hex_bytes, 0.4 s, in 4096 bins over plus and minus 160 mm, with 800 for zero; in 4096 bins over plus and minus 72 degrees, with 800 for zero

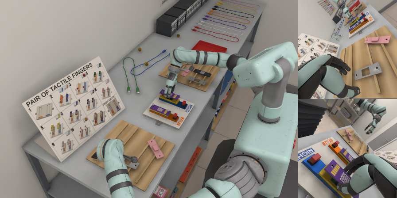R 123 931 1053, 0 100 -2, -50 -2 -87, 29, tips 12 19 104, 17 60 105, 3 61 105. L -104 897 633, 0 100 0, 1 0 -100, 42, tips 13 -12 105, 18 -67 106, 4 -67 106. Base. Camera 1847, 1 68 74, 100 -1 0

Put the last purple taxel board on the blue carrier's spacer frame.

8047EF85B7EC7FC80ED288008008008008008008008008008008008008008008007A6800800800800800800800800800800800800
